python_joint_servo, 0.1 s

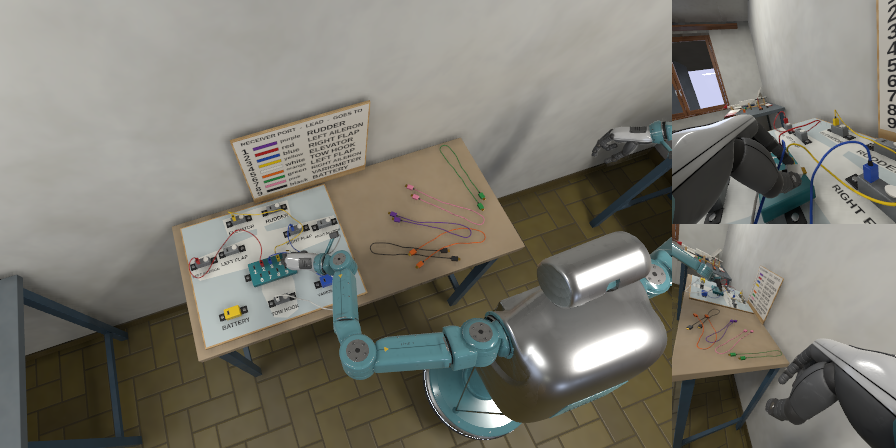R joints 101 81 -62 90 124 -81 -22, 471 -390 243, -4 31 -95, 75 64 18, 15, tips 15 26 124, 15 68 125, 6 44 74. L joints 81 81 -83 99 17 -72 133, 557 625 72, 59 26 -77, -2 -94 -33, 6, tips 15 -29 125, 16 -55 126, 6 -45 65. Torso joints 226. Base. Camera 25 622 1356, 41 -13 -90, -33 -94 -2
right.servo_j([1.770, 1.421, -1.090, 1.571, 2.171, -1.418, -0.379])
right.gripper.move(0.015)
right.move_thumb(0.015, 0.026, 0.124)
right.move_index(0.015, 0.068, 0.125)
right.move_middle(0.006, 0.044, 0.074)
left.servo_j([1.414, 1.420, -1.446, 1.723, 0.294, -1.261, 2.320])
left.gripper.move(0.006)
left.move_thumb(0.015, -0.029, 0.125)
left.move_index(0.016, -0.055, 0.126)
left.move_middle(0.006, -0.045, 0.065)
torso.move(0.226)
base.move(0.000, 0.000, 0.000)

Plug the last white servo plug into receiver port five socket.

right.move_index(0.015, 0.067, 0.125)
left.servo_j([1.428, 1.437, -1.445, 1.722, 0.305, -1.204, 2.145])
left.gripper.move(0.000)
left.move_thumb(0.016, -0.038, 0.122)
left.move_index(0.018, -0.046, 0.123)
